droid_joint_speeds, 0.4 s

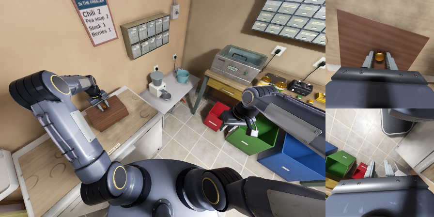R joints -11 -11 -12 121 -24 71 7, 291 -290 263, 0 0 -100, 0 100 0, 27. L joints 14 36 -15 80 -11 57 34, 498 430 128, 0 0 -100, -81 58 0, 36. Torso joints 581. Base. Head 2 53. Camera 46 3 737, 60 2 -80, 4 -100 0

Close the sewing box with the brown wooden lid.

[0.00, 0.00, 0.00, 0.00, 0.00, 0.00, 0.00, 0.75, -0.12, -0.25, -0.02, 0.09, -0.04, 0.19, 0.05, 0.67, 0.000, 0.000, 0.000, 0.000, 0.00, 0.00]
